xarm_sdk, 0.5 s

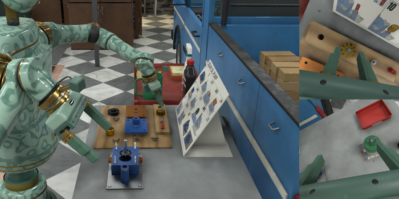R 352 -430 345, 68 -2 -73, -15 -98 -12, 110. L 541 372 80, 34 9 -94, 24 -97 0, 35. Base. Camera 438 -1152 763, 3 91 -40, 100 -3 1
right.set_servo_cartesian([351.9, -430.5, 345.0, -171.0, -42.2, -14.9])
right.set_gripper_position(850)
left.set_servo_cartesian([541.4, 372.0, 80.0, -179.8, -20.6, 13.9])
left.set_gripper_position(273)
base.move(0.0, 0.0, 0.0)

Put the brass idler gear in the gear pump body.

right.set_servo_cartesian([352.0, -430.4, 345.0, -171.0, -42.2, -14.9])
left.set_servo_cartesian([543.0, 372.6, 64.5, -179.8, -20.6, 13.9])
left.set_gripper_position(219)
